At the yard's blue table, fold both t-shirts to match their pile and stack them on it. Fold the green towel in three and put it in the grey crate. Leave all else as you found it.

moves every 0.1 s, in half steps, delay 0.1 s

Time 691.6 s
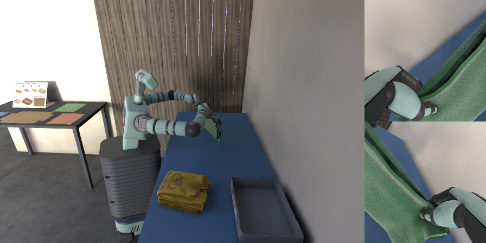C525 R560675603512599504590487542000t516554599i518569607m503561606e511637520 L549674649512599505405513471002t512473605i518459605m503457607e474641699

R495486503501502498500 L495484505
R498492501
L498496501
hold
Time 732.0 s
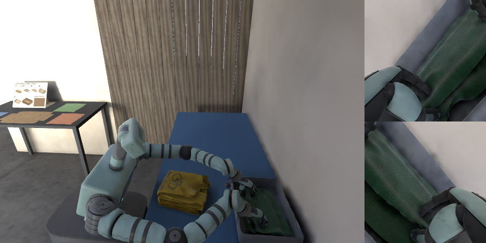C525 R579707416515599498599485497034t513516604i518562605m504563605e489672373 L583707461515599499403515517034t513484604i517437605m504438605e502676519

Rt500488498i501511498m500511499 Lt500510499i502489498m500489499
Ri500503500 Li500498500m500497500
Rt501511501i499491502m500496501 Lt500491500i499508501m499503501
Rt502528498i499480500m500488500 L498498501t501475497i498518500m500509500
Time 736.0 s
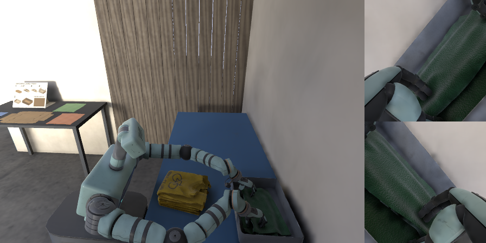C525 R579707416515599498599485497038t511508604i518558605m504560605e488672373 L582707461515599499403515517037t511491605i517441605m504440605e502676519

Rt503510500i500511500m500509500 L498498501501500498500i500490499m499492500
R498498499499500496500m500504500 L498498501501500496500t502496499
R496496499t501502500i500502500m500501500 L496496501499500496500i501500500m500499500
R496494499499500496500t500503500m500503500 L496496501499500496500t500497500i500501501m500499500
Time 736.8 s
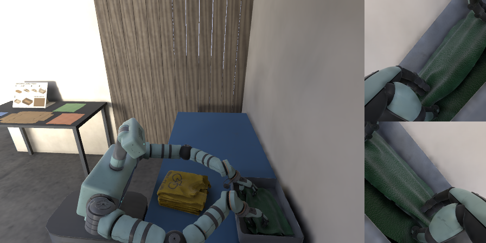C525 R579706416520598498598480497031t514525604i518568605m503570605e488673371 L583706461521598498404521517030t514476603i518434605m504432605e502677522

Rt499485502i500501501 Lt500498500i500503500
Ri500503500 Lt500503502i500499501m500502501
R496498499i500503500 Lt499505502
hold
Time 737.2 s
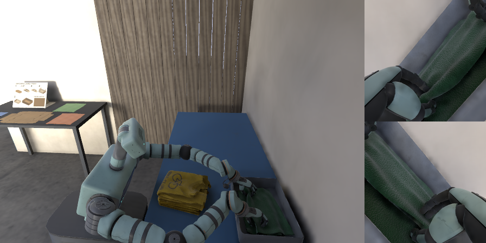C525 R579706416521598498598479497030t513521604i518563606m503565605e488673371 L582706461521598498404522517016t514468602i517441604m503437604e501677522

Lt500504501i500499500
Rt500497500
Lt500503501i500498500
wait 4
R500498500499500502500t500499500i500499500 L500496500
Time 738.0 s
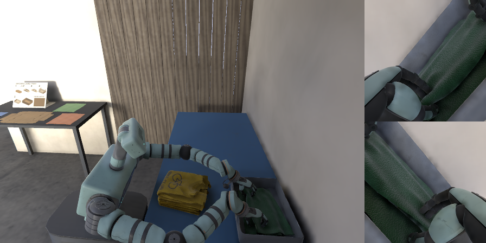C525 R579706416521598498598479497037t513514604i518564605m503565605e488673371 L582706461521598498404521517023t513474604i518439605m503438605e501677522

R502496501501500504500t500505500i500495500m500496500 Lt501492498i500505499m500503499
R502496501500500506500 L500496500499500502500t502480493i500513497m500507498
R502496501500500506500m500496500 L500496500t504470486i499520494m500511497
R502496499t500504500i500496500m500496500 L500496500501498502500t503473485i499519494m500511497
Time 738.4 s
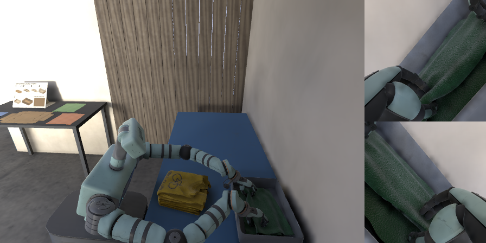C525 R579706416518598498598482497032t513517604i518561605m503562605e488673372 L583706461521598498404521517014t514468602i518443604m503440604e502677521

R502496499t500504500i500496500m500496500 L500496500t503477487i500517494m501509497
Rt500504500i500496500m500496500 L500496500499500502500i500517494m501509497
R500498500t500504500i500495500m500496500 Lt503476486i500517493m501509497
R502498501t500504500i500495500m500496500 L499496502499500502500t503475485i499518493m500510497
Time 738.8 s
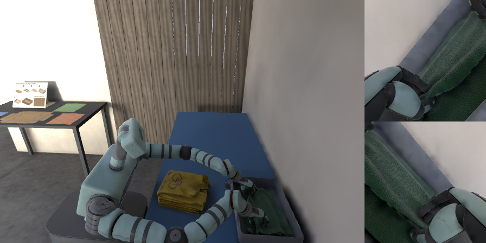C525 R580706415516599498599484497025t513521605i518557605m503558605e489672374 L584706460519598498403520516004t514462601i518447603m503444604e502676520

R502496501t500504500i500495500m500496500 Li499519493
Rt500505500i500495500m500496500
Rt500505500i500495500m500496500 L496498499t503474484i499520492m500510496
Rt500505500i500494500m500496500 Lm501511496
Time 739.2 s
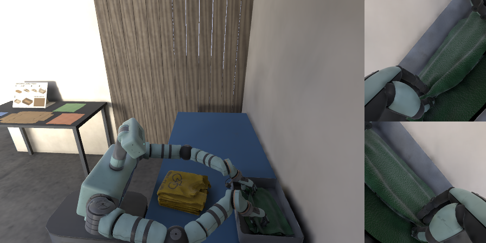C525 R581706416516599498599483497015t513525605i518552605m503553605e489672375 L584706461518598498403518516003t514462601i516447604m503445604e502676520

Rt500505500i500494500m500495500
Rt500505500i500493500m500495500
Rt499505500i500492499m500495500
Rt499506500i500491498m500495500
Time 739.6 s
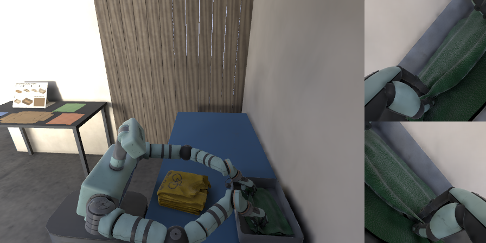C525 R581706416517599498599483497007t513530605i518548606m503549605e489672375 L584706460518598498403518516003t514462602i516447604m503446604e502676520

Ri500495499m500494500
Rt499503499m500494500
Rm501493499
Rt500508498i499494498m501497498
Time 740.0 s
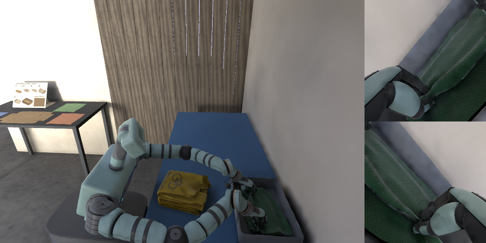C525 R581706416517599498599483497003t513530606i519546607m503546607e489672375 L584706461518598498403518516003t514462602i516447604m504446604e502676520

Rt501522493i498486495m501493496
Rt503535484i497478489m501489493
Rt505543475i496472484m501485491
hold
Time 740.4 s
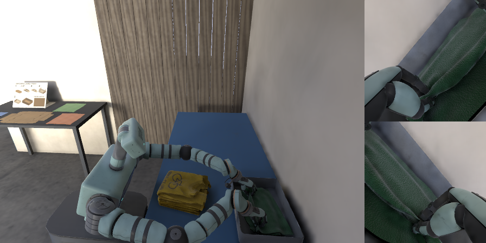C525 R581706416517599498599483497001t513530606i518544606m504545607e489672375 L584706460518598498403518516003t514462602i516447604m504446604e502676520

hold
Rt505541476
hold
R496498499 L498494501
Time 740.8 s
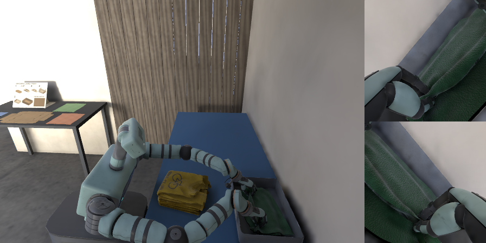C525 R581706416517599498599483497000t513532606i518544606m503545606e489672375 L584706460518598498403518516003t514462602i516447604m504446604e502676520

R496494499 L498492501
R498492499 L496490499
R498488499 L496488499
R496486499 L498486501501500498500
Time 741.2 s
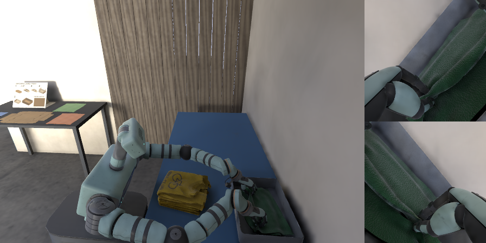C525 R581705415516599498599484497000t513532606i518544606m503545606e489672375 L584705460518598498403518516003t514462602i516447604m504446604e502676520

R496484499501500498500 L498484501
R496482501499500496500 L498482501501500498500
R496480501499500496500 L498480501
R496480501499500496500 L498480499501500498500
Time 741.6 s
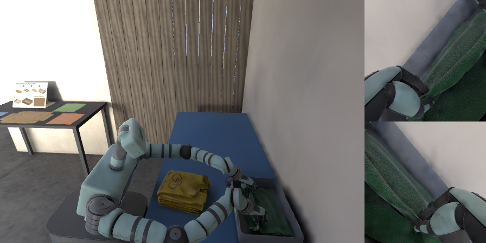C525 R581703415517598498598483497000t514532606i518544606m503544606e489671374 L584703460519598498403519517003t514462602i516447604m504446604e502675520

R496480501 L498480499
R496484499501500498500 L498484501499500498500
R496490499 L498490501
hold
